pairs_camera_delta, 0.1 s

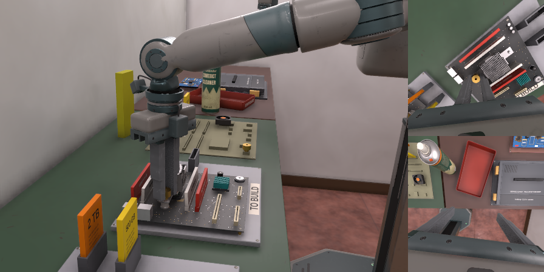R 242 -394 1591, -3 94 33, 27 -31 91, 128. L -76 107 769, -3 95 32, 62 -24 75, 22. Base. Camera 411, 3 -94 -33

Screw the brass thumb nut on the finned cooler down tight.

R: position x=+0 y=+0 z=+0 rotation rx=-0.1 ry=+0.0 rz=+0.0 | L: position x=+0 y=-1 z=+1 rotation rx=-1.0 ry=+28.9 rz=+9.9 grip=-22 | base forward=+0 left=+0 turn_left=+0.0
